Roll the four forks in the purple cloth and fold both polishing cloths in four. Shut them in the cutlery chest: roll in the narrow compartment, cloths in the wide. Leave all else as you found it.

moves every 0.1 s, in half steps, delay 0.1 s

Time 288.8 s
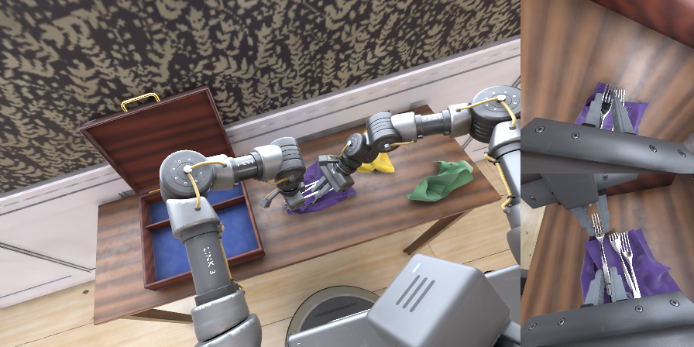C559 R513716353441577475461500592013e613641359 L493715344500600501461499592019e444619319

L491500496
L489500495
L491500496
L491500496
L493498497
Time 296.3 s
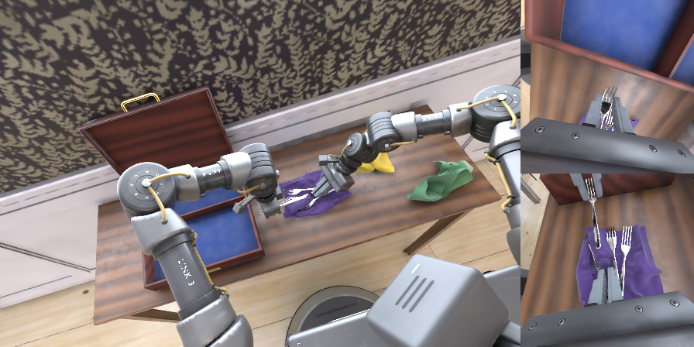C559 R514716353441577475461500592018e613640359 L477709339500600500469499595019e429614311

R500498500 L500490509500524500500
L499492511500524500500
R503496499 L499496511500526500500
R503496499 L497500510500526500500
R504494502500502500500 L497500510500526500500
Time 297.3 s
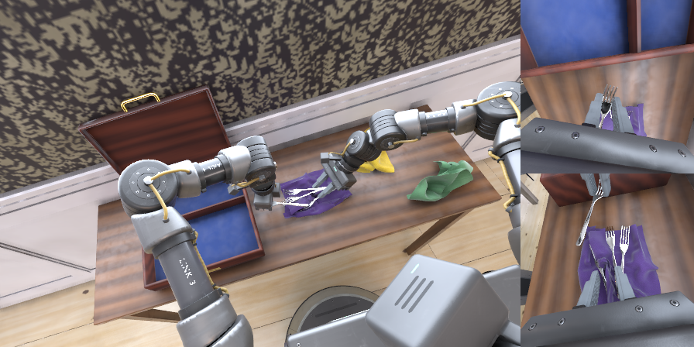C559 R516714354441578477464500593028e615638359 L476708344500600502515498599019e431612311

R513488504502504496500 L497500510502532501500e506492501
R515486505502504496500 L496500509502532501500
R517486506502504496500 L495500511502532501500
R517488506500504496500 L495500511502532501500
R519486507500506496500 L497500512501534503500
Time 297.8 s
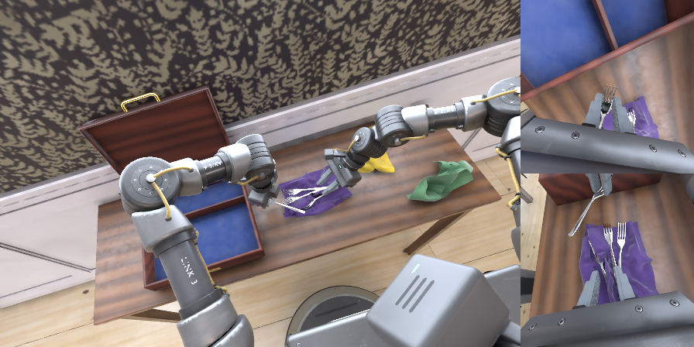C559 R520710355443580480467500594028e618634358 L475708346500600503542497590019e431610311

R521486508502506496503 L497500512501534503500
R523484509502504496500 L497500512502534501500
R523484507503504495500 L497500512502534501500
R523484507501504494500 L495500511502532501500
R523484507501504494503 L495502511501532503500
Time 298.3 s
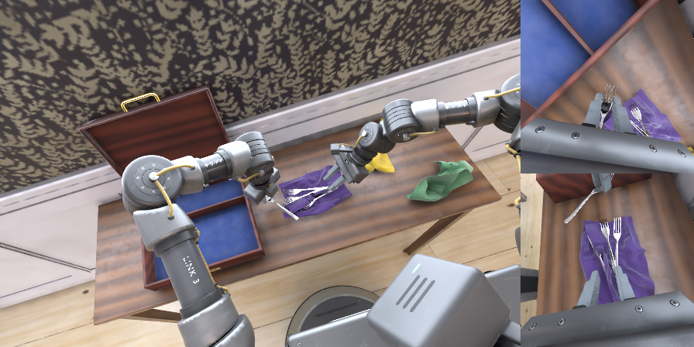C559 R525707357445582484471500596031e622630357 L474708349500600504567497574019e433610312

R525486508501504494500 L496502513501532503500e510492503
R525486508503504495500 L496502513501532503500e511488501
R529486509503502495500 L496500513502532501500e506494501
R529484509503502495500 L494500513502530501500e504496500
R528486507501502494500 L494500513500528500500e505500503
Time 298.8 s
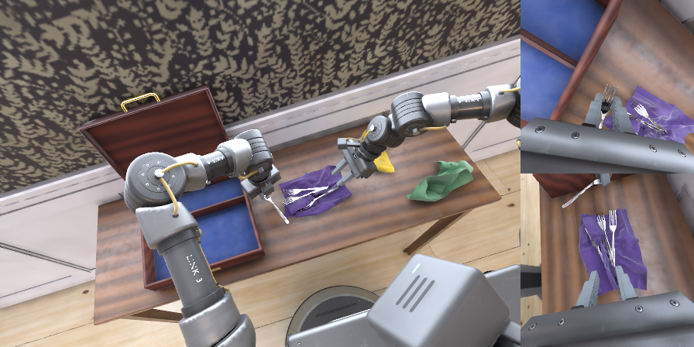C559 R532703359449585487474500597031e626626356 L473709353499600505585498553019e434608312

R530488508502502492500 L493504514499528502500
R540486510503500490500 L494518517499530502500
R548486512503500488500 L493532519501530503500
R548486512502500487500 L492540516502526501500e503534512
R542490509503500488500 L493542514502520501500e495544511
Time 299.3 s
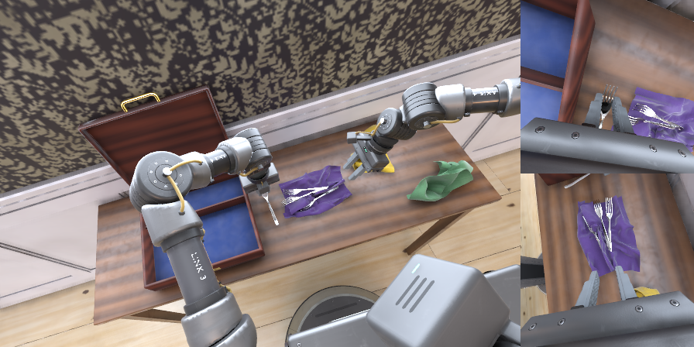C559 R542700362456589489475500597031e630621353 L471714357499600505595499530019e436612314

R526494506 L496534509e496538509
L496524503500504500500
L500514500
R500500500498500499500 L500512500
L500508500
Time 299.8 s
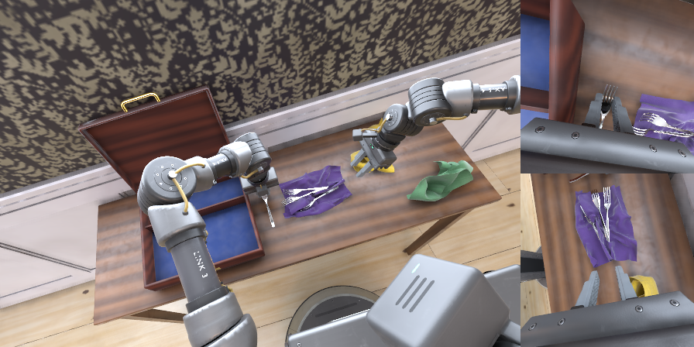C559 R545699363459591489475500597031e632619353 L470720358499600505597499525019e436618315

L500508500
hold
hold
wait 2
L498500499500500500507
hold
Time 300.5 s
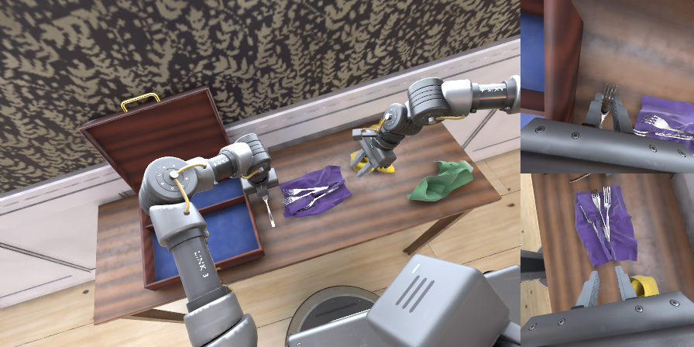C559 R545699363459591489475500597031e631619353 L470721358499600505597499525019e436618316

L500500500500500500510
L500500500500500500509
L500498500
L503484499
L504466500
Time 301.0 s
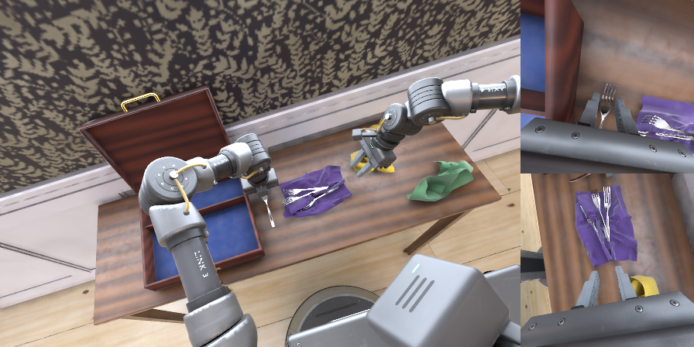C559 R545699363459591489475500597031e631619353 L470720358499600505597499525028e436618315

L506452501
L508450502500500500503
L508462502500498500500
L508474502500496500500
L511484501498492499500
